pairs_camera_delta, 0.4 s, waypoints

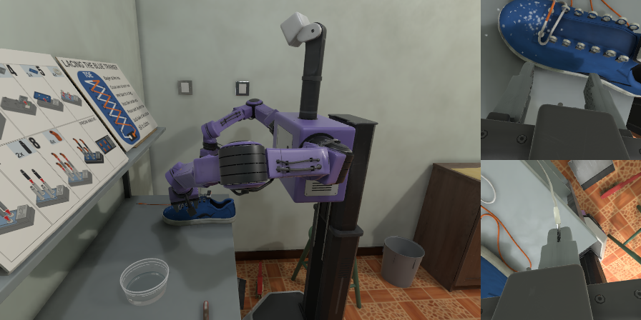R -152 61 1235, -8 94 34, 48 -26 84, 2. L -202 172 953, -9 57 81, 96 -16 22, 60. Base. Camera 567, 2 -95 -31

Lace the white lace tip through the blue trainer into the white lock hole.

R: position x=+3 y=+84 z=-16 rotation rx=-5.7 ry=+32.0 rz=+5.7 grip=-2 | L: position x=-3 y=+7 z=+3 rotation rx=+0.4 ry=+6.1 rz=+8.4 | base forward=+0 left=+0 turn_left=+0.0
